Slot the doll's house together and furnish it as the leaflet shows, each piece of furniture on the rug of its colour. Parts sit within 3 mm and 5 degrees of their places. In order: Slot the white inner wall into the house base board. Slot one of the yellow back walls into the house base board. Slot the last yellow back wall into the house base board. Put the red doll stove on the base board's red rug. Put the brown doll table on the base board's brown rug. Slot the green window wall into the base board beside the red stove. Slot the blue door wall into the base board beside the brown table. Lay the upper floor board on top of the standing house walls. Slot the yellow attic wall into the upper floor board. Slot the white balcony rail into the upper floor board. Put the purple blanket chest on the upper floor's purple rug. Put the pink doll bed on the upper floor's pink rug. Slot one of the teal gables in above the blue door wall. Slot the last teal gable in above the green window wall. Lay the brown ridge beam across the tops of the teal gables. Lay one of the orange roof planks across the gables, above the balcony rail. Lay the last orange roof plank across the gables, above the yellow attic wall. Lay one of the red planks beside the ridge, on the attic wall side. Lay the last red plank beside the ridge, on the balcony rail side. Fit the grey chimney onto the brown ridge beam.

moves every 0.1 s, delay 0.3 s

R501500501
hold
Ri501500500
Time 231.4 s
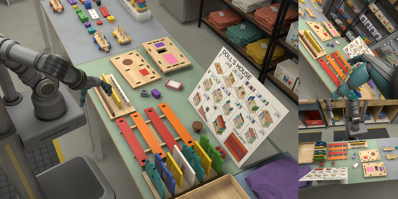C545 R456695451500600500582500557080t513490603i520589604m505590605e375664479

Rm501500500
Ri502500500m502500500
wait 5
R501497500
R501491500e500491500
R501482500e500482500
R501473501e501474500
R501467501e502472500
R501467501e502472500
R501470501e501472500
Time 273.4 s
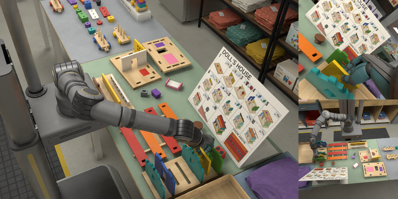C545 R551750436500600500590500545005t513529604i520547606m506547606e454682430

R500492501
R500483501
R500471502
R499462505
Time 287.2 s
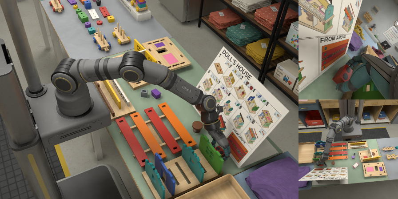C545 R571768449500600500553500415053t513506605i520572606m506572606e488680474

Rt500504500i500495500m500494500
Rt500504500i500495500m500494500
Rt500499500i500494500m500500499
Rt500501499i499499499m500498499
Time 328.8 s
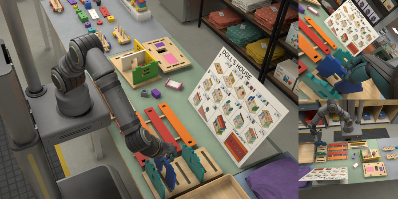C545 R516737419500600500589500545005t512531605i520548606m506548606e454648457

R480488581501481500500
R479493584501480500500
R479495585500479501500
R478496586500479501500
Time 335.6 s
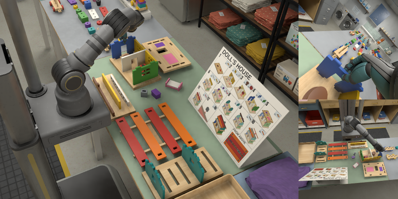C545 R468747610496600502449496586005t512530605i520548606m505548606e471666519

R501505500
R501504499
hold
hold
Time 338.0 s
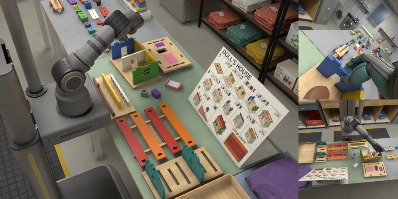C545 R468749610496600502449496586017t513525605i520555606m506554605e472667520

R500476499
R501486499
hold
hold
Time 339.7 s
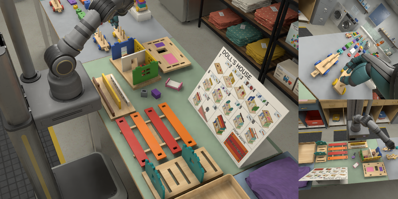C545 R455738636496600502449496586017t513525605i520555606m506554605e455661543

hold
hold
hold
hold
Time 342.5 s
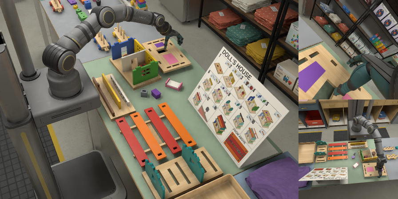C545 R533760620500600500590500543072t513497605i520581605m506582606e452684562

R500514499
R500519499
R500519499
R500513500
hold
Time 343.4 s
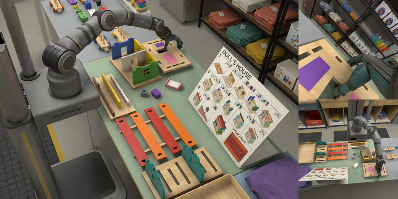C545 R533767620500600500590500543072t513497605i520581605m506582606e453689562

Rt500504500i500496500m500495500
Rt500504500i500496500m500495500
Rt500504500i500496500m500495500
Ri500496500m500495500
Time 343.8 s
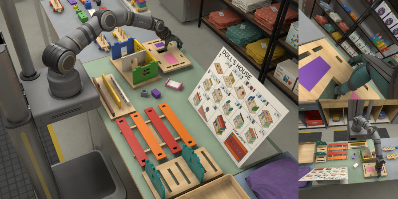C545 R533768620500600500590500543066t513500605i520578605m506579606e453689562

Rt500504500i500495500m499500500
Rt500505500i500498500m500498499
Rt501517499i499493500m500492499
Rt501528496i499487499m500486497
Rt502530495i499485499m499485497
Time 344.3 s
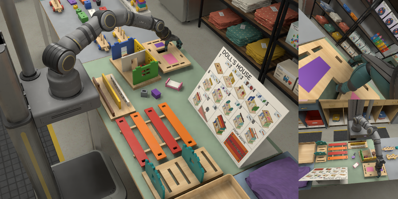C545 R533768620500600500590500543054t513506605i520573605m506573605e453689562

Rt502531494i499483498m499483496
Rt502531494m499483497
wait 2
R500491499
R500482499
R500470499
R500460499
R500449499
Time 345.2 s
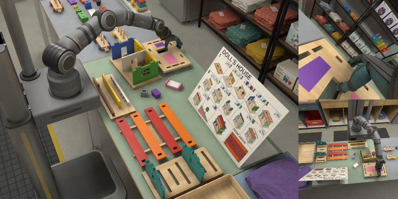C545 R533767620500600500590500543054t513506605i520572605m505572605e453688562

R499440499499500500500
R494436496
R486438491498499500500
R472450482497498500500
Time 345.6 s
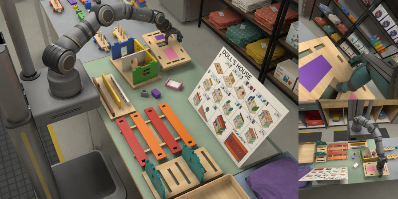C545 R533752620500600501590500543054t513506605i520572605m505572605e451679561

R458465474497497500500
R448482469496497500500
R442495466496497500500
R441503465496497500500
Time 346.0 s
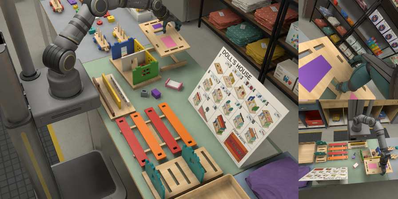C545 R526735616501600498590500545054t513506605i520572605m505572605e443664557

R441508465496496500500
R443512466495496500500
R447516469495497500500
R459519475496498500500t500532494m500484497
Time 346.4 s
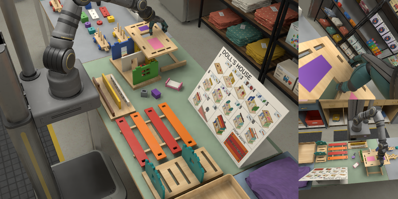C545 R509734606502600496588500547054t513506605i520572605m505572605e432653552

R472519483
R486514490498499501500
R494507495
hold
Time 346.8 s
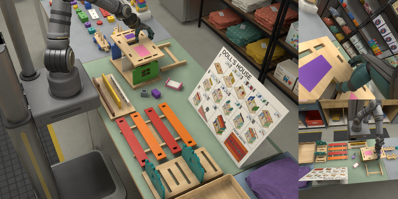C545 R493739597504600492587501550054t513505605i520572605m505572605e421646547

hold
hold
hold
R500502500499501499500
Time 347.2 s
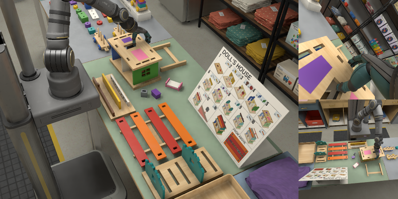C545 R491742595503600491586502551054t512506605i520572605m506572606e419646548

R500504500498501499500
R500504500498501499500
R500501500
hold
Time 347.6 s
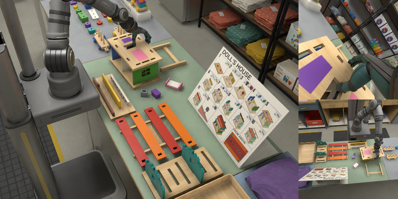C545 R491742596504599490586502550054t512506605i520572605m506572606e419646548

R500499499499500500500
hold
hold
hold
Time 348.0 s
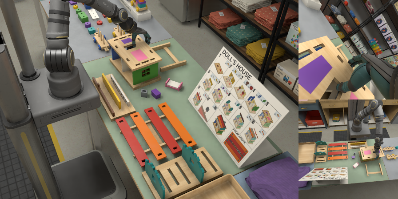C545 R491743596504599489587502550054t512506605i520572605m506572606e418647550

Rt503532494
R501499500
R501500500
R501501500499500500500
R501502499
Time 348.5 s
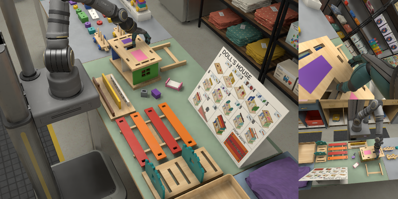C545 R491743596505599489587502550054t512506605i520572605m506572606e417647550

R501502499
R500502499500500500500
R500502499
R500503499
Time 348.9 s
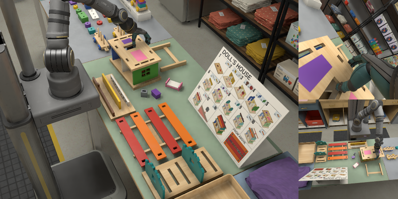C545 R491744596505599488587502550054t513505605i520572605m506572606e417648550

R500504499
R501499499
hold
hold
hold
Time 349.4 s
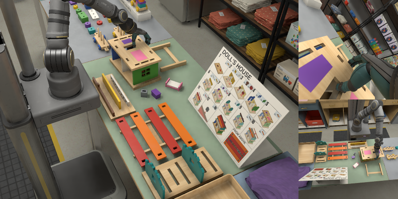C545 R491744596505599488587502550054t513506605i520572605m506572606e417648551

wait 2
R500498499501499499500
R500497499501498499500
hold
R501497499
Rt500532494m500484496
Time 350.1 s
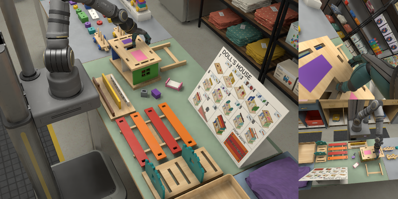C545 R491744596505599488587501550054t513505605i520572605m506572606e417648550

hold
hold
hold
hold
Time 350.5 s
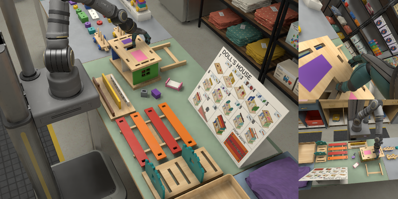C545 R491744596506599489586500551054t513505605i520572605m506572606e417647550

R501500500499500501500
R501501500
R501502500
R501502499
hold
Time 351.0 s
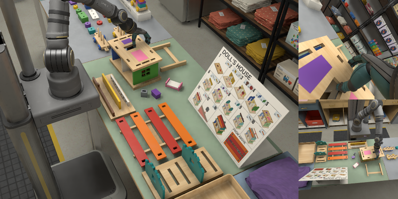C545 R491744596506599489586500551054t513505605i520572605m506572605e417647550

R500502499
R500502499
R500502499
R500503499
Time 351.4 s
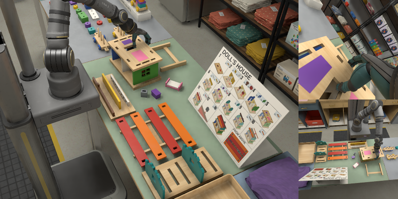C545 R491745596506599489586501551054t513505605i520572605m506572605e418647550

R500504499
R500504499
R501499499
hold
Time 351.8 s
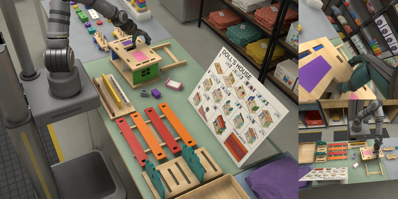C545 R491746596506599489586501551054t513505605i520572605m506572605e418648551

hold
hold
hold
hold
R500495499
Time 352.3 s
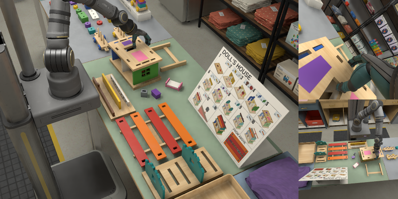C545 R491746596506599489586501551054t513505605i520572605m506572605e418648551

R500492499
R500490499501500501500t502532494
R500490499
R501494499503500502500
R501498499503500503500
R501500499
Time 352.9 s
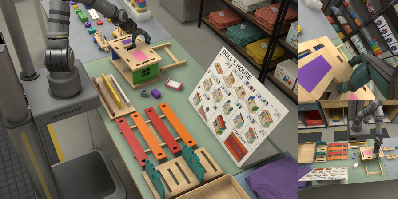C545 R491743596505599490586501551054t513505605i520572605m506572605e418647549

hold
R500500499501501501500
hold
hold
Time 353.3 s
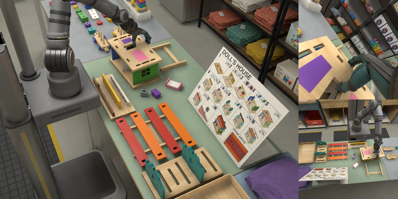C545 R491743596503600492586501551054t513505605i520572605m506572605e420646548

hold
hold
R500499500497499500500
R500500500495499499500
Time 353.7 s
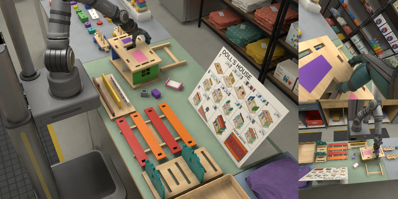C545 R491743596503600493586501550054t513505605i520572605m506572605e420646548

R500501500
R501501500497500499500
R501501500
R501502499
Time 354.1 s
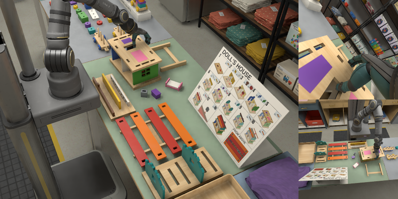C545 R491744596504599490586502551054t513505605i520572605m506572605e419647549

R500502499
R500502499
R500502499
R500503499
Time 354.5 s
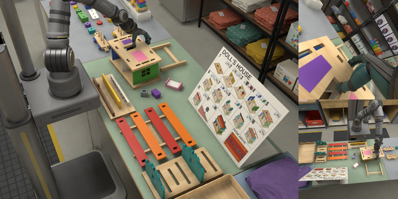C545 R491745596504599489586502551054t513505605i520572605m506572605e418647550

R501503499
R501504499
hold
hold
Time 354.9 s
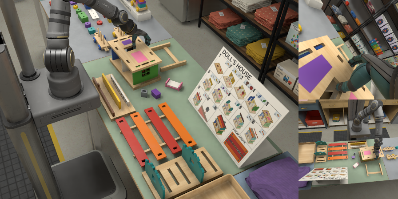C545 R491746596504599489586502551054t513505605i520572605m506572605e419648551

R500500499
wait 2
R500501499t501520498i499490500m499490498
Rt500503500i500498500m500498500
Rt500499500i500501500m500501500
Rt500499500i500501500m500501500
R500500500500500500500t500499500i500502500m500502500
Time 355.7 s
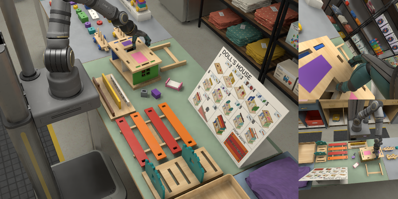C545 R491747596504599489586502551055t513505605i520572605m506572605e419648551

Rt500498500i500502500m500502500
Rt500493500i500507500m500507500
R501500499t500495500
hold
Rm499501500
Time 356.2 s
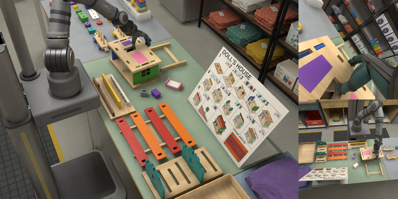C545 R491747596504599489586502551061t513502605i520575605m506575605e419648551

Rt500501500
hold
hold
R501487500
R501475500
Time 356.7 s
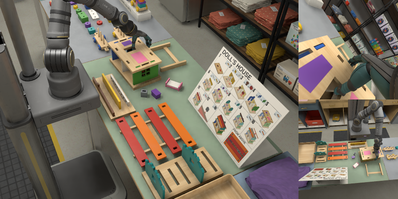C545 R491747596504599489586502551070t513498605i520581605m505581605e419648551

R501466499
R500467499
R501476499
hold
hold
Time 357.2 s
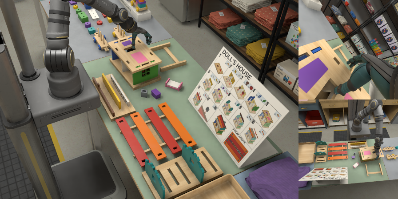C545 R491741596504599489586502551070t513498605i520581605m505581605e418646548

hold
hold
hold
B500497500
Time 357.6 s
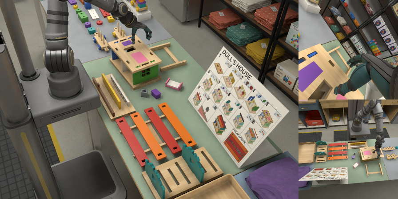C545 R491735596504599489586502551070t513498605i520581605m505581605e417644545

B500488500
B500474500
B500461500
B500451500
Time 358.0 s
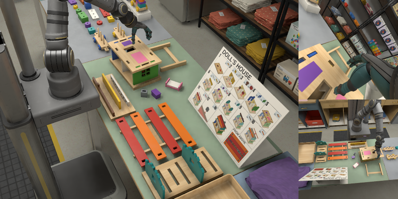C545 R492735595505599488586502551070t513498605i520581605m505581605e418644543

B499443500
B499439500
R500499499 B500437500
B500439500
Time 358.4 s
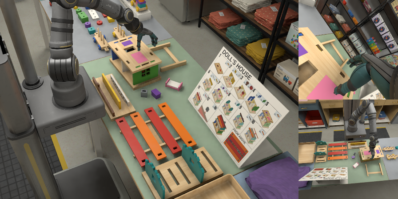C545 R499735579504599489586502551070t513498605i520581605m505581605e424644531

B500443500
B499451500
B499461500
B500474500
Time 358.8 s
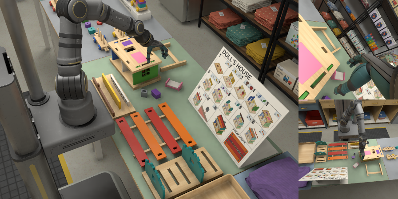C545 R512735552504599489586502551070t513498605i520581605m505581605e438644502

B500487500
hold
hold
hold
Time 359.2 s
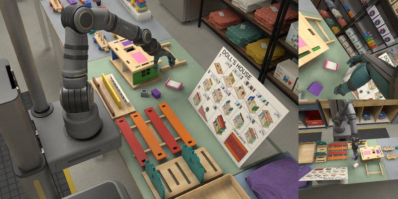C545 R518735541504599489586502551070t513498605i520581605m505581605e443644491

hold
R493494498
R487490498
R486490498499500500500e492493488
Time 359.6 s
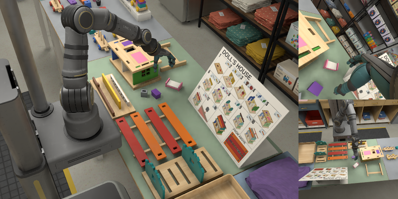C545 R517735541504599489586502551070t513498605i520581605m505581605e443644490

Re501494489
Re508495489
R500499499500501500500e512496489
R490500498500501499500t500505500i500493500m500495500e504495488
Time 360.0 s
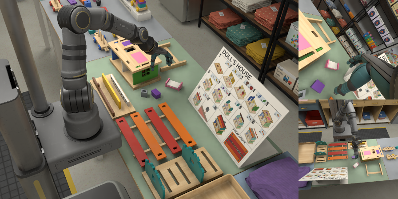C545 R514733541505599488586502551070t513498605i520581605m505581605e441642488

R469501496499501499500t500511500i500488500m500489500
R448505494498502498500t500511500i500487500m500488500
R434509493497502498500t500511500i500487500m500488500
R428513491496503498500t500511500i500488500m500488500
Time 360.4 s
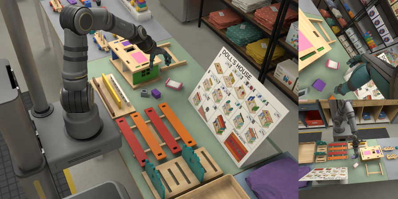C545 R510733540505599487587502550060t513503605i520575605m505576605e443640484

R426515491496503498500t500510500i500488500m500488500
R425517491496503498500t500510500i500495500m500489500
R426520491497503498500t500509500i499495500m500494500
R431524491497502498500t500504500m500497500
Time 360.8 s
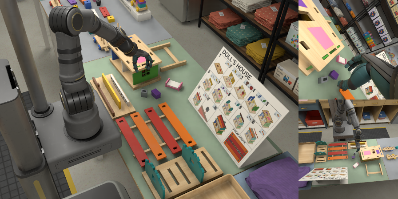C545 R488736538507598484588501548032t513516605i520560605m505561606e435638478

R438530492497502498500t500500499i500499500
R452532493497502499500t500506498i500497499m500496498
R469531495t500502500i500499500m500499500
R484524497t500505499i500497499m500497499
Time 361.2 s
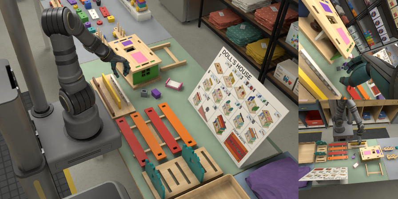C545 R467742536510598481589500546020t513523605i520555605m505555606e431638477

Rt501510497i499495499m500495498
Rt499499500i500500501m500501500
R501502500500500500500i500502501
Rt499494502
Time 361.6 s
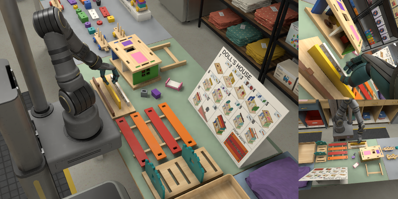C545 R457752534510597478590500544014t513526604i520553605m505552605e422643483

hold
hold
R501499499
hold
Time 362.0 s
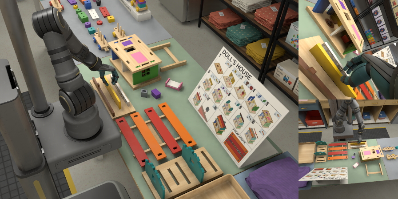C545 R457753534510597478590500544017t512524604i520554605m505554605e421644484

R501503499
R502510499
R502517500
R502519500
R501516500
R501510499
hold
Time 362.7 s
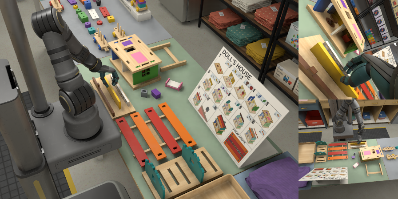C545 R457756534511597478590500544017t512524604i520554605m505554605e418646487

hold
Rt500505500i500495500m500496500
hold
Rt500505500i500494500m500496500
